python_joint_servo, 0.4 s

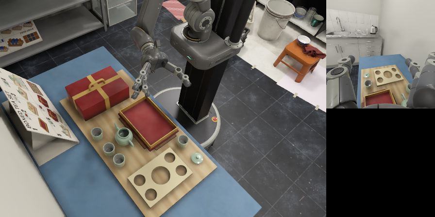R joints 11 15 11 143 71 91 -98, 450 262 1154, 24 97 -11, 97 -23 4, 143, tips 0 -85 177, 30 124 157, 0 81 179, -30 124 157. Torso joints 785. Camera 890 738 1909, -40 -43 -81, -80 59 8
arm.servo_j([0.192, 0.267, 0.184, 2.490, 1.247, 1.596, -1.703])
arm.gripper.move(0.143)
arm.move_thumb(0.000, -0.085, 0.177)
arm.move_index(0.030, 0.124, 0.157)
arm.move_middle(0.000, 0.081, 0.179)
arm.move_ring(-0.030, 0.124, 0.157)
torso.move(0.785)

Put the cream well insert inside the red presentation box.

arm.servo_j([0.078, 0.227, 0.185, 2.464, 1.393, 1.306, -1.508])
arm.gripper.move(0.114)
arm.move_thumb(0.000, -0.072, 0.176)
arm.move_index(0.030, 0.125, 0.157)
arm.move_middle(0.000, 0.063, 0.178)
arm.move_ring(-0.030, 0.125, 0.157)
